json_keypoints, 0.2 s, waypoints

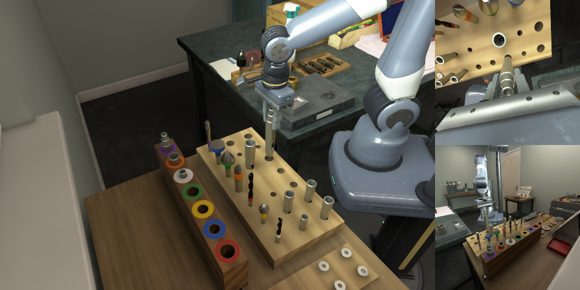R 370 41 978, 0 0 -100, 59 -81 0, 32. Base. Camera 387 722 1506, 15 -73 -67, -99 -15 -6
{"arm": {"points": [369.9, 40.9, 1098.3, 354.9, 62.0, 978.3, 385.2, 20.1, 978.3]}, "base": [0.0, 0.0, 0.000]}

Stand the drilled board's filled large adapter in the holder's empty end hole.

{"arm": {"points": [374.9, 68.4, 1142.0, 363.7, 85.3, 1022.0, 387.6, 52.2, 1022.0]}, "base": [0.1, 0.2, 0.000]}
